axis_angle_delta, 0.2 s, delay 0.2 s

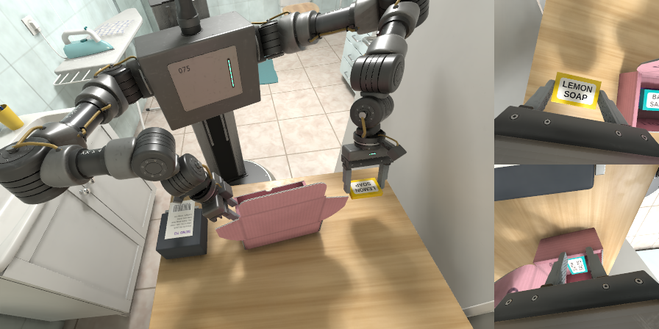R 503 -74 81, 7 38 -92, -99 17 0, 36. L 596 272 100, 37 -11 -92, -29 -96 0, 80. Base. Camera 835 -93 645, -63 15 -76, 36 92 -12

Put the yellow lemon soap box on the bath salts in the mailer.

right position: 0.0 -0.1 -0.9; rotation: -0.89 0.46 0.02 0.7; gripper: 3.6
left position: -4.7 -10.2 0.8; rotation: 0.00 0.18 0.98 3.3; gripper: 7.6
base: 0.0 0.0 0.0
